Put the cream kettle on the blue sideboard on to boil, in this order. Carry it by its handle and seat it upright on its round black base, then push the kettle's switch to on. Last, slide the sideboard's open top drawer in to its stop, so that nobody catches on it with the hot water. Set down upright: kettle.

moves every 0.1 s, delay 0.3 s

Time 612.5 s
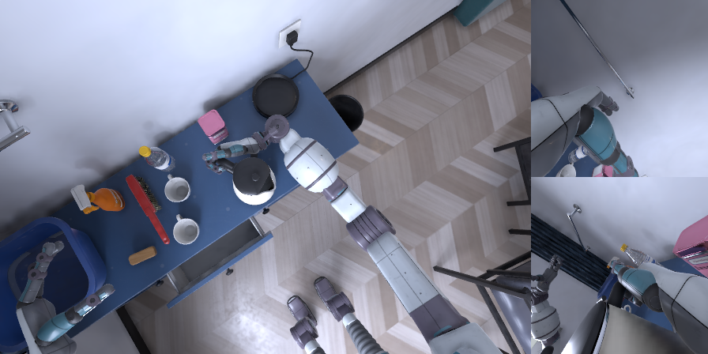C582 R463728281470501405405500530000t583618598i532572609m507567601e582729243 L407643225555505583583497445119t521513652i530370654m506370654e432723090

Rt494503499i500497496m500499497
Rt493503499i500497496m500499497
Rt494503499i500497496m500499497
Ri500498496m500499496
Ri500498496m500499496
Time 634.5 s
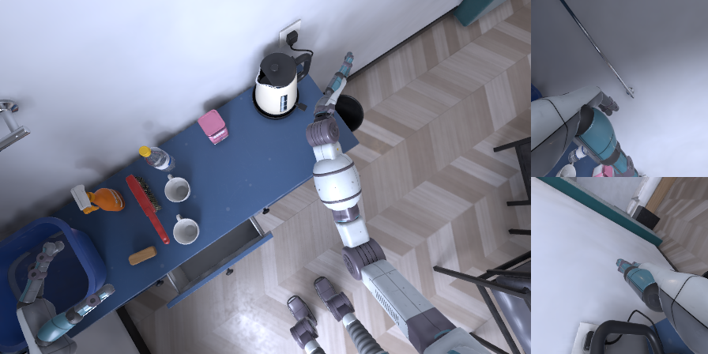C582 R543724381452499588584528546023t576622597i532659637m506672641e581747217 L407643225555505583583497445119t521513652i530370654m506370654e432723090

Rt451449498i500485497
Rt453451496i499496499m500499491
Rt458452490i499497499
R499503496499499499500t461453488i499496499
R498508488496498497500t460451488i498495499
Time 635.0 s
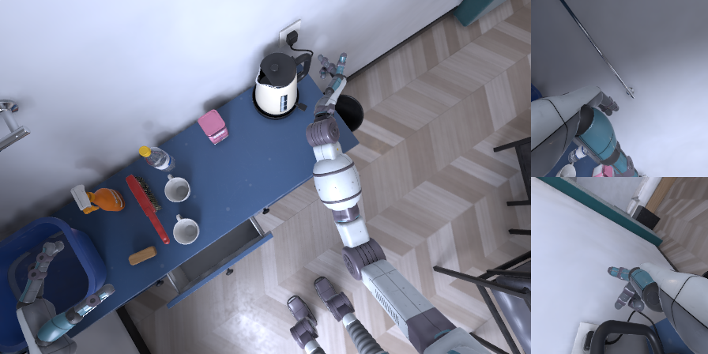C582 R543724381452499588584528547000t575604612i524570656m508554595e581747217 L407643225555505583583497445119t521513652i530370654m506370654e432723090

R496513479492498494500t461451487e520509491
R494515471489497492500t461451487i497495498e536510494
R492517466487495490500t464452488e548508499
R491517464485494490500t464452488i496496499e551504505
R490515466484493489500t461450489i495498498e541501508
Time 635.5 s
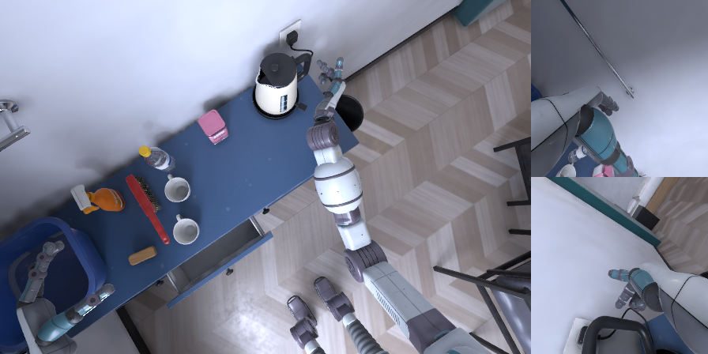C582 R542728375450508586585526546000t574604612i524572657m508555593e588751214 L407643225555505583583497445119t521513652i530370654m506370654e432723090

R489514467484493489500t460449495i495497499e525500505
R487513470485493489500t458447495i496496498
R487512474485494490500t458447495
R488514482487495491500t458447495i497496499
R490513491491496494500t456445493
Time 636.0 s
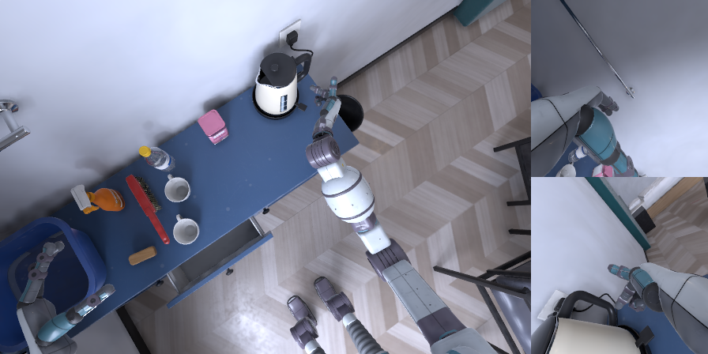C582 R537737357447538576585523548000t581607604i524571656m508555593e604752215 L407643225555505583583497445119t521513652i530370654m506370654e432723090

R492515497494497496500t457446495
R496516499t457446494i498498499e502500500
R499517500t457446494e504501498
R501516500t456446494i498498499e504502496
R500514500t454444493i498496499e502502496
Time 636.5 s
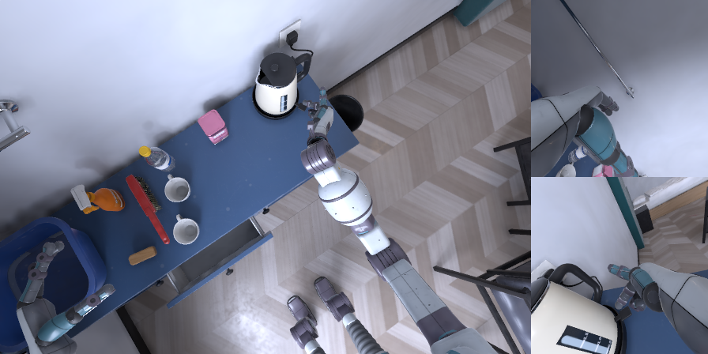C582 R533744350447555565584522550000t581607604i524571657m508555593e603752216 L407643225555505583583497445119t521513652i530370654m506370654e432723090

R500513500t454444493i498497499
R500511500t455445494i499497499
R500505500t455445494
R500498499t455445493i499497499
R502487498t453443492i499496499
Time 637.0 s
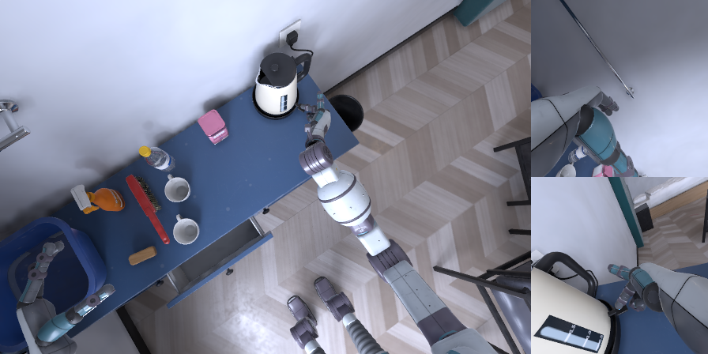C582 R532752350447556564584521550000t581607604i524571656m508555593e604752215 L407643225555505583583497445119t521513652i530370654m506370654e432723090

R510473495t453443492
R522463488t454445493i499498500
R534463482t454445494i499500500
R541467479t454444492
R538475481t452443492
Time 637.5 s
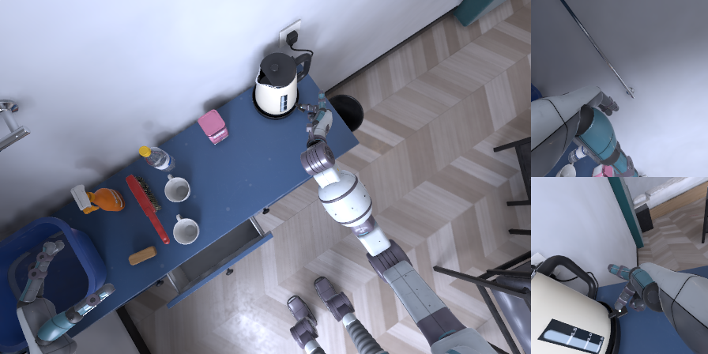C582 R535746348448556564584521550000t581607604i524569656m508555593e606753214 L407643225555505583583497445119t521513652i530370654m506370654e432723090

R530484485t452443492
R519491491t453445493i500498500
R509497495t451443492
Rt453445493
R500500500t451443492i500498500
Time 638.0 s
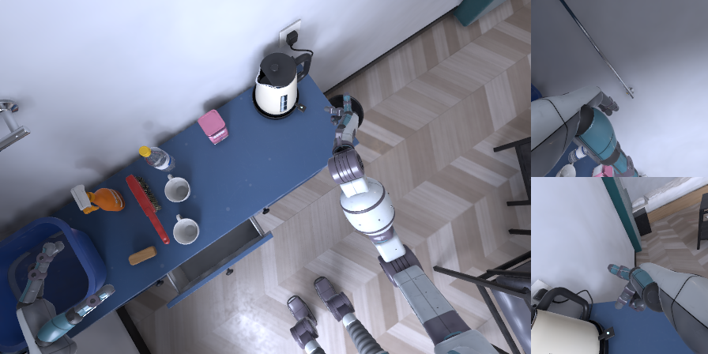C582 R553732339447556564584522550000t581607604i524571657m508555593e616755209 L407643225555505583583498445119t521513652i530370654m506370654e432723090

Rt451443492
Rt453444492 L501505498499501502500
Rt453444493i500497499 L502515494499502504500
R500500500t453445493i501497499 L504528489499504508500
Rt453445493 L507541484498507511500
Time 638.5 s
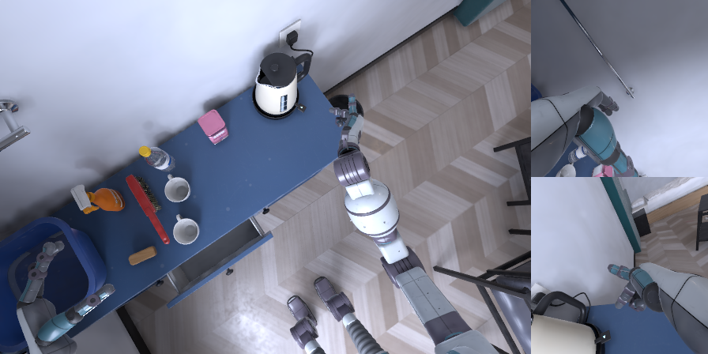C582 R554732338447556564584522550000t581607604i524573657m508555593e617755209 L407643225555505583583498445119t521513652i530370654m506370654e432723089

Rt451443492 L509548480498508514500
Rt451443491i500498500 L510551478499508515500
Rt452445493 L511551477501508516500e529521477
Rt453445493 L512551477501508516500e532522481
Rt451443492i501498500 L513552476502508516500
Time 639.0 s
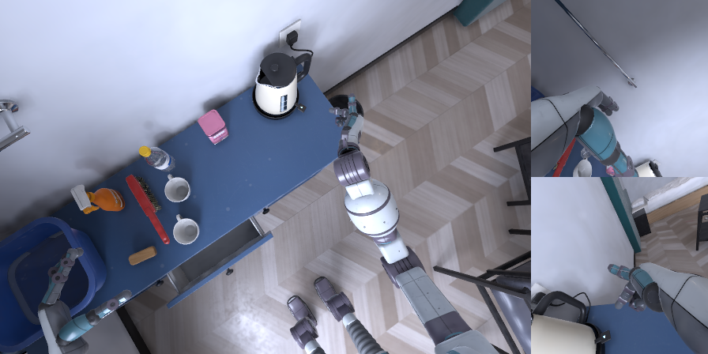C582 R554732339447556564584522550000t581607604i524571656m508555593e617755209 L411662218560518578577511437119t521514652i530370654m506370654e440728076

Rt452445493 L514550474503507516500
Rt454445491i501498500 L515551473504507516500
Rt459447486i500497499 L516550473505506516500
Rt459447484 L516551473506506516500
Rt460447484i500496499 L516550472507506516500
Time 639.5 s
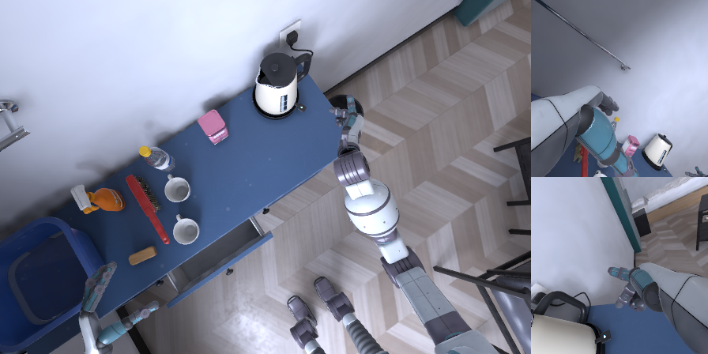C582 R554732339447556564584522550000t575604611i524574657m508555593e617755209 L417689205561533572563534430119t521514652i530370654m506370654e459740067

Rt462448485i500495499 L517550471507505516500
Rt463449486i499496499 L518550471507505516500
Rt460446486i499495499 L518550471508505516500
Rt458446491i498497499 L518549471508504515500
Rt456445493i499497499 L518550471508503514500
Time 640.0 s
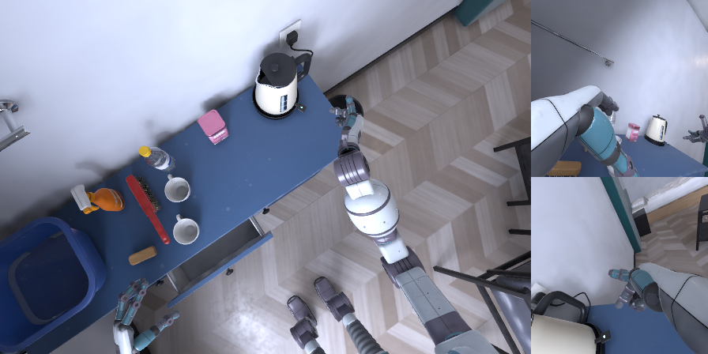C582 R554732339447556564584522550000t578606608i524572657m508555593e617755209 L425714190556542572544558432119t521514652i530370654m506370654e484751062

Rt456445494i499498499 L518550472508503514500
Rt455445493i499500499 L518551473507503513500
Rt453443492i498501499 L518552474506502512500
Rt453443492i499501499 L517553475506501512500e527500491
Rt454445493 L516553476505500511500e521496485
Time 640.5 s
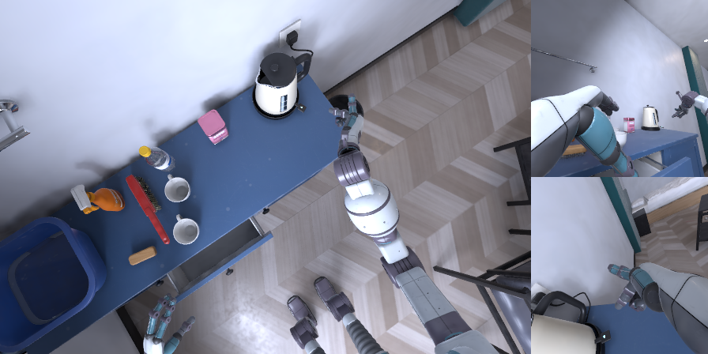C582 R554732338447556564584522550000t581607604i524570656m508555593e617755209 L434740176547545576523577440119t521514652i530370654m506370654e506756062

Rt452443492i499501499 L515554478503499509500e514493479
Rt454445493 L514556481501497508500e512492481
Rt452443492i499501500 L512557485499496507500e509492481
Rt452443492 L510557490497494506500e507493485
Rt453444492 L506555495495493505500e508498494
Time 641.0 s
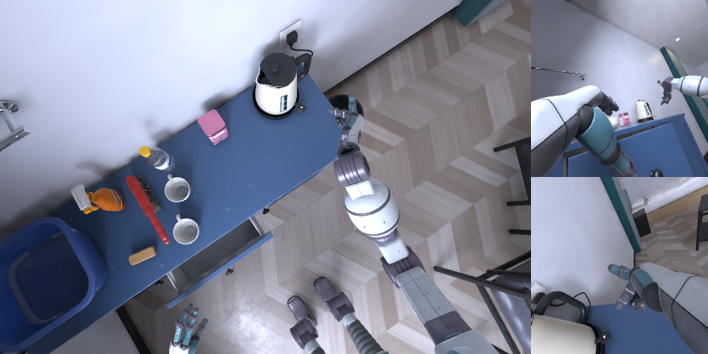C582 R554732338447556564584522550000t581607604i524570656m508555593e617755209 L442767164537546581508585448119t521514652i530370654m506370654e518754055

Rt453444493i500500499 L502549501493493505500e506500499
Rt453445493i500500499 L498537507493494505500e501501502
Rt453445493i500500499 L493521512495496505500e496501504
Rt451443492 L488508518
Rt451443491 L483502525
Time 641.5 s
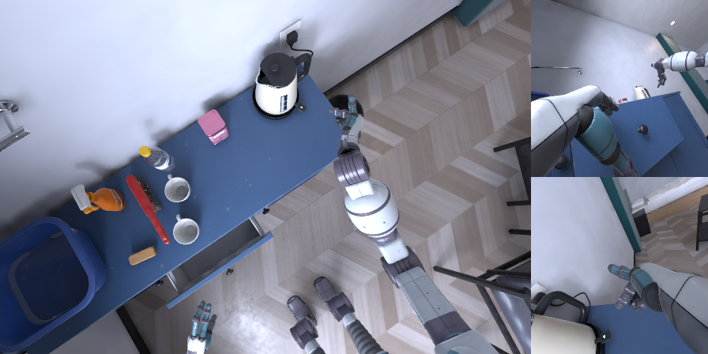C582 R554732338447556564584522550000t581607604i524572657m508555593e617755209 L444795161523554581506582444119t521514652i530370654m506370654e521753052

Rt455446491 L480500530499500501500
Rt460448486i499500499 L479500532
Rt460448486i499500499 L478500532
Rt457446491 L477500534m497496500
Rt454444492 L478500532m497496500
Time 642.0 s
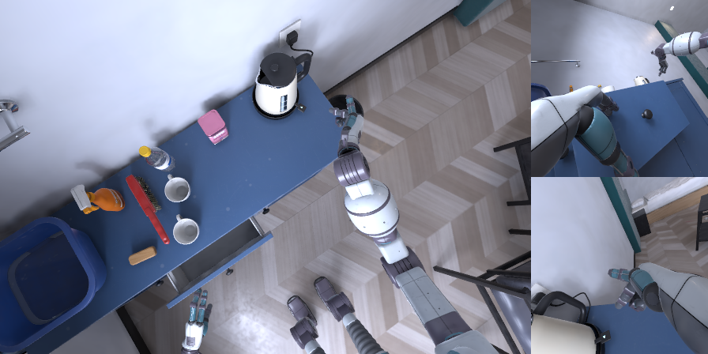C582 R554732338448556564584522550000t576605610i524572657m508555593e617755209 L438799171519557580504581442119t521514652i530370654m507372654e515756059

Rt455445493 L480500529m497495500
Rt455445493 L483500524e481502516
Rt455445493 L487499518m498495499
Rt453443492 L490499514
Rt454444492 L492499511m498496499
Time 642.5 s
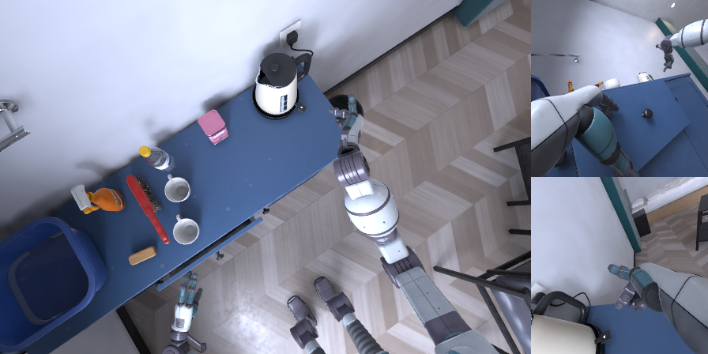C582 R554732339448556564584522550000t581607604i524571657m508555593e617755209 L427799187519557580503581442119t521514652i530370654m506372655e503759071

Rt454445493i499501499 L494500509
Rt454445492i500501499
Rt454445493 L499500501m501502500
Rt453445493
Rt452443491
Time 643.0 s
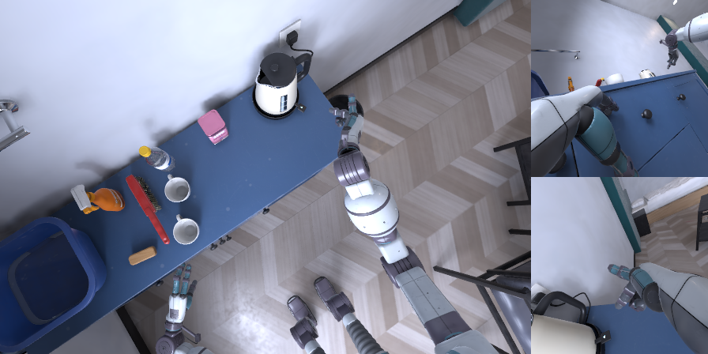C582 R554732339448556564584522550000t581607604i524571657m508555593e617755209 L422799194519557580504581441119t521514652i530370654m504367654e497759077

Rt453445493 L500500501
Rt453445493 L498500503
Rt453444492 L497500504
Rt453445493 L498500503
Rt451443492 Lm499500501
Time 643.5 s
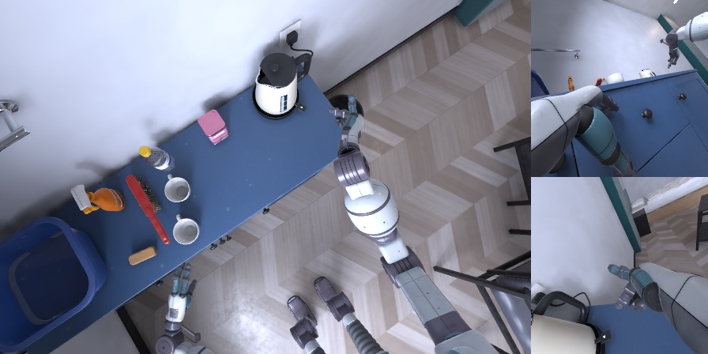C582 R554732339447556564584522550000t581607604i524571657m508555593e617755209 L422798195519557580504581441119t521514652i530370654m505369654e497759077

Rt451443492 Lm499499501
Rt455445490
Rt459448487 L502501498
Rt460448487i499500499 L506500492m498497500
Rt456446491i499500499 L512498484
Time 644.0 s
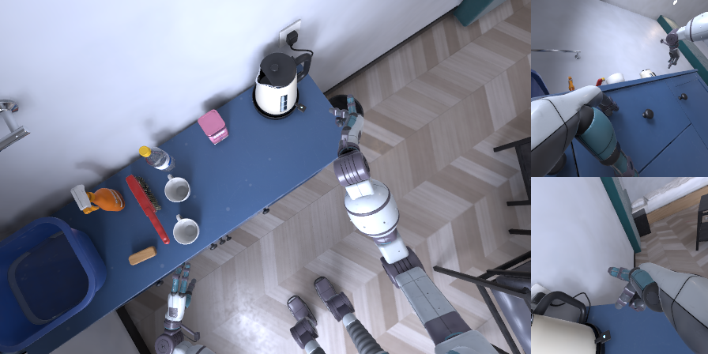C582 R554732338447556564584522550000t575604611i524572657m508555593e617755209 L421798195519557580503581442119t521514652i530370654m507371655e497759078

Rt455445493 L517496475m500500499
Rt455445493 L520496470
Rt453443492 L521496469e522495473
Rt453443492 L518497474e518495476
Rt454445493 L514498480
